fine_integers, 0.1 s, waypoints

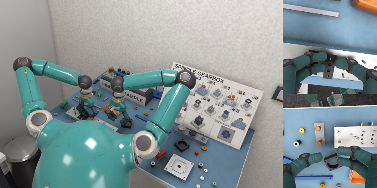R 300 -55 113, 0 0 -100, 31 95 0, 26, tips 0 -22 129, 12 21 131, -12 21 131. L 376 142 32, 0 0 -100, -25 -97 0, 15, tips 0 17 129, 12 -14 131, -12 -16 130. Base. Camera -580 -297 1014, 78 12 -62, 20 -98 7
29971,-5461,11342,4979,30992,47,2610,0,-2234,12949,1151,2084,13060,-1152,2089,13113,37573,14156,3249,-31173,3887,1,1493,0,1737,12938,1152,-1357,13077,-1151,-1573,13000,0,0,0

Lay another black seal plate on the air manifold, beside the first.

30000,-5447,11347,5010,30985,56,2720,0,-2281,12926,1151,2000,13047,-1151,2097,13105,37583,14148,3229,-31172,3851,5,22,0,1358,12757,1151,-758,12773,-1151,-1420,12916,0,0,0
